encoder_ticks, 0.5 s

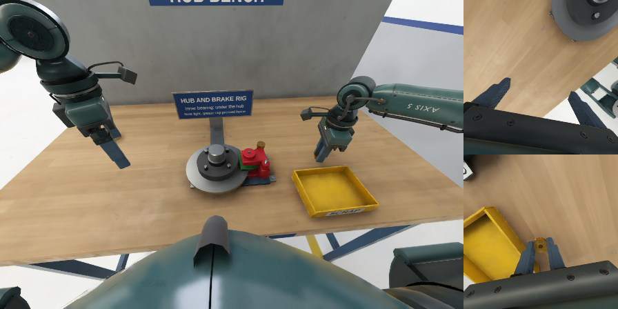R joints 106 65 -110 107 -86 82 -34, 433 -324 43, 1 0 -100, 96 -26 1, 23. L joints 109 56 -90 115 107 -100 0, 391 229 168, -1 0 -100, -87 -50 0, 110. Torso joints 341. Base. Head -5 46. Camera 110 -7 409, 69 -6 -72, -9 -100 0
3252,2789,793,3270,1071,2985,1662,23,3289,2686,1028,3354,3263,906,2051,110,341,0,0,2048,1990,2572

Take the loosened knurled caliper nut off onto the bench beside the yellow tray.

3204,2824,794,3205,1047,2954,2035,13,3289,2685,1028,3353,3263,906,2051,110,341,0,0,2048,1990,2571
